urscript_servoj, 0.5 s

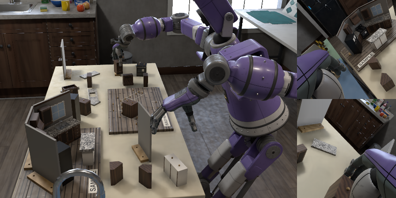R joints 124 79 -105 94 53 -82 91, 483 -544 142, 0 -1 -100, 33 -94 1, 41, tips 15 16 124, 24 72 125, 6 72 125, -10 42 56. L joints 93 115 -51 122 107 -64 1, 348 424 289, 0 0 -100, -98 18 0, 96, tips 15 12 123, 21 -106 124, 4 -106 125, -13 -107 122. Torso joints 439. Base. Camera 534 1313 831, -11 -89 -44, -99 12 1
servoj([2.1655, 1.3789, -1.8396, 1.6432, 0.9331, -1.4310, 1.5826]) # right
rq_move(145) # right
set_thumb([0.015, 0.016, 0.124]) # right
set_index([0.024, 0.072, 0.125]) # right
set_middle([0.006, 0.072, 0.125]) # right
set_ring([-0.010, 0.042, 0.056]) # right
servoj([1.6236, 2.0063, -0.8944, 2.1215, 1.8637, -1.1136, 0.0212]) # left
rq_move(0) # left
set_thumb([0.015, 0.012, 0.123]) # left
set_index([0.021, -0.106, 0.124]) # left
set_middle([0.004, -0.106, 0.125]) # left
set_ring([-0.013, -0.107, 0.122]) # left
set_torso([0.439])
set_base([0.000, 0.000, 0.0000])

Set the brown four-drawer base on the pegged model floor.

servoj([2.1076, 1.6585, -1.8079, 2.2737, 0.8259, -1.4324, 1.5476]) # right
rq_move(184) # right
set_thumb([0.017, 0.039, 0.119]) # right
set_index([0.023, 0.061, 0.122]) # right
set_middle([0.005, 0.061, 0.121]) # right
servoj([1.6234, 2.0061, -0.8936, 2.1221, 1.8627, -1.1136, 0.0222]) # left
